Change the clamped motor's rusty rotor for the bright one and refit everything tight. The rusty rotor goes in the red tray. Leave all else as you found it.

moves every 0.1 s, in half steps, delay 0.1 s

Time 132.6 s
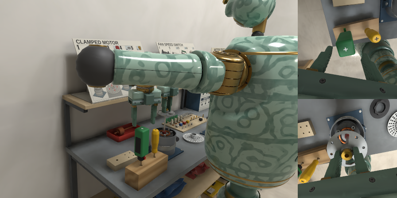C516 R526584494500600500568500574026e583536539 L501578434500600500585500552064e476517367

L500500500500440500500
hold
hold
hold
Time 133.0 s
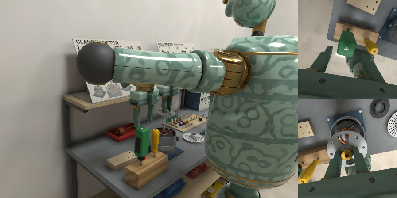C516 R526584494500600500568500574026e583536539 L501578435500600500561500579064e476516367

R500506500 L498528499500492500500
R499516502 L494558498500486500500
R500520500 L496582499500490500500
R500520500 L498590499500496500500
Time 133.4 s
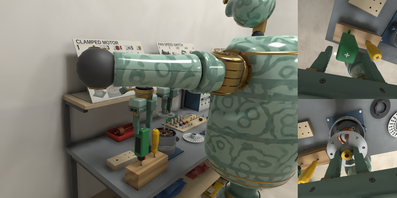C516 R526586494500600500568500574026e583537539 L500586434500600500556500583064e476518367

R500520500 L503578499
R500520500 L503558499
R500512500 L503530499
R503504499 L500510500
